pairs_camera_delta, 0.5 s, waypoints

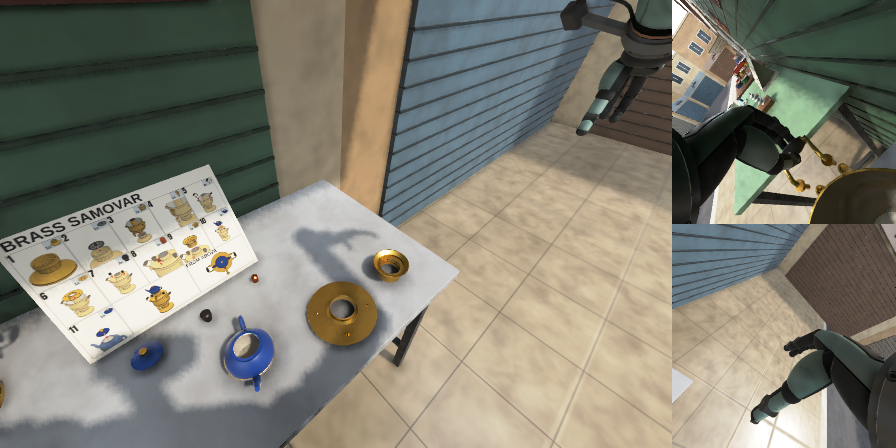R 390 -154 402, -1 74 68, 81 -39 44, 81, tips 13 -10 103, 18 89 104, 3 90 105. L -820 230 267, -8 77 64, 81 -33 49, 13, tips 13 -26 104, 20 -52 105, 5 -51 106. Base. Camera 630, 2 -74 -67

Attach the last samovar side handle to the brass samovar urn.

R: position x=+0 y=+0 z=+0 rotation rx=-0.1 ry=-0.2 rz=+0.0 | L: position x=-3 y=+15 z=+10 rotation rx=-0.2 ry=-0.2 rz=-0.2 grip=-13 thumb thumb_x=+1 thumb_y=-18 thumb_z=-7 index index_x=-1 index_y=+9 index_z=-3 middle middle_x=+0 middle_y=+9 middle_z=-4 | base forward=+0 left=+0 turn_left=+0.0
